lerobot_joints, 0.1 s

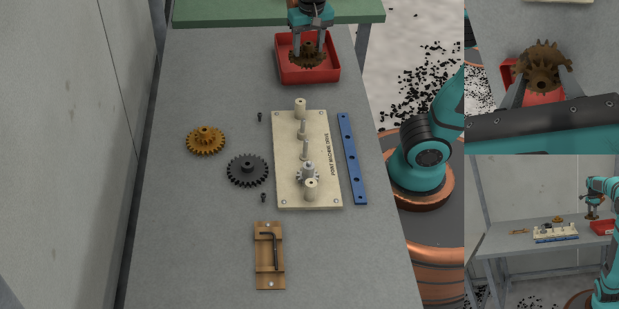R joints -3 -20 116 0 85 71, 447 24 134, 0 1 -100, 93 38 0, 54. Camera 469 1198 971, 11 -67 -73, -99 -13 -4
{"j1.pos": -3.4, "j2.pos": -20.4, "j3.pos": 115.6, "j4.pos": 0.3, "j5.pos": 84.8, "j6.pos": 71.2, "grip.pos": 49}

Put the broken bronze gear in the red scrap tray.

{"j1.pos": 7.6, "j2.pos": -19.9, "j3.pos": 115.3, "j4.pos": -0.1, "j5.pos": 84.6, "j6.pos": 60.3, "grip.pos": 39}
